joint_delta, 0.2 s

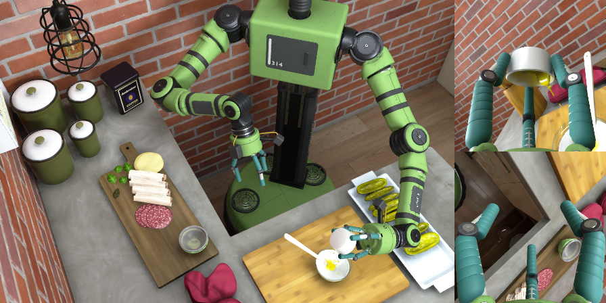R joints 67 28 -62 115 -119 88 -57, 485 -7 1056, 35 34 -87, 63 60 49, 86. L joints 49 41 -54 45 13 69 -134, 649 272 1120, 54 -71 45, -73 -66 -18, 61. Torso joints 793. Camera 1261 206 2239, -57 -22 -80, -31 95 -3

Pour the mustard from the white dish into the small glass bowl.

R500500500501500500500500 L500500500501500499500491
